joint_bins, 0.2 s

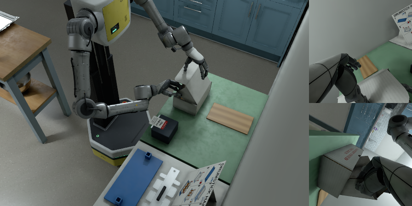R joints 21 43 -61 99 -99 -12 57, 548 -41 134, 96 20 -18, -20 98 0, 0, tips 17 41 133, 25 57 135, 6 57 134, -12 57 131. L joints 27 12 -37 120 2 -100 52, 580 52 230, 5 -14 -99, -100 -2 -5, 99, tips 9 6 133, 25 -109 135, 6 -109 135, -12 -109 131. Torso joints 927. Base. Camera 1003 -1066 1449, -33 53 -78, 86 51 -1

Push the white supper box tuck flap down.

127 128 129 129 129 128 126 0 130 122 129 129 132 129 128 130 128 128 130 128 128 128 128 127 128 129 128 245 128 128 128 128 128 128 128 128 128 128 128 128 128 128 128 128
